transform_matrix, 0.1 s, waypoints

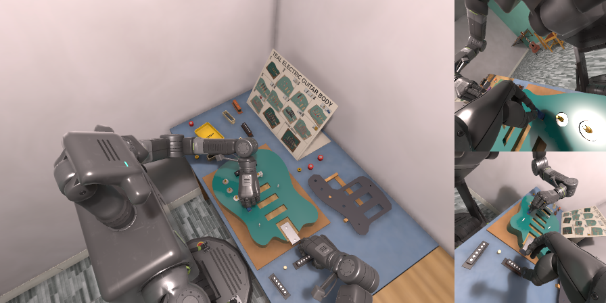R 378 -247 957, 0 0 -100, -2 100 0, 26, tips 15 26 124, 23 67 125, 6 67 126, -10 40 66, -21 39 59. L 320 30 904, -5 -25 -97, 57 79 -23, 0, tips 16 -38 124, 17 -53 126, 7 -44 67, -10 -42 59, -22 -41 54. Base. Camera 126 -319 1890, 21 50 -84, 86 -51 -9
right matrix: -1.000 -0.024 -0.002 0.378 -0.024 1.000 -0.002 -0.247 0.002 -0.002 -1.000 0.957; gripper: 0.026; thumb: 0.015 0.026 0.124; index: 0.023 0.067 0.125; middle: 0.006 0.067 0.126; ring: -0.010 0.040 0.066; little: -0.021 0.039 0.059
left matrix: -0.818 0.573 -0.049 0.320 0.566 0.786 -0.248 0.030 -0.103 -0.231 -0.967 0.904; gripper: 0.000; thumb: 0.016 -0.038 0.124; index: 0.017 -0.053 0.126; middle: 0.007 -0.044 0.067; ring: -0.010 -0.042 0.059; little: -0.022 -0.041 0.054
base: 0.000 0.000 0.000

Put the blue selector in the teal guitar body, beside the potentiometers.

right matrix: -1.000 -0.025 0.006 0.378 -0.025 1.000 -0.008 -0.247 -0.006 -0.008 -1.000 0.958; index: 0.024 0.067 0.125; ring: -0.010 0.041 0.066
left matrix: -0.818 0.573 -0.049 0.321 0.565 0.787 -0.247 0.031 -0.103 -0.230 -0.968 0.903; thumb: 0.016 -0.044 0.123; index: 0.017 -0.048 0.124; little: -0.021 -0.040 0.054
